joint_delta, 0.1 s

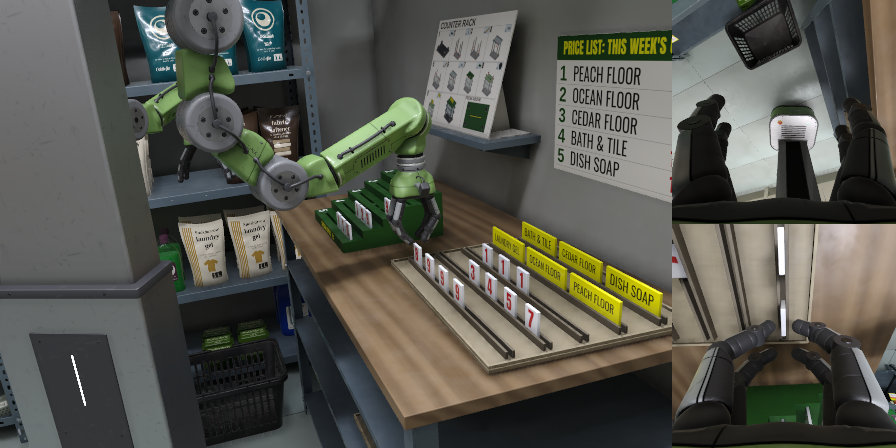R joints 54 -6 34 83 123 145 -45, 313 -514 85, 0 0 -100, -40 92 1, 18, tips 19 -17 147, 18 17 147, -18 16 146, -18 -16 146. L joints -10 34 29 42 49 -132 148, 639 102 167, 0 0 -100, 0 -100 0, 126, tips 18 74 147, 18 -74 147, -18 -74 147, -18 74 147. Torso joints 794. Base. Camera -852 -596 503, 93 20 -31, 18 -98 -9

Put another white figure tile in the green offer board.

R499510466504532458532492t500505500i500495500m500496500r500503500 B500500500
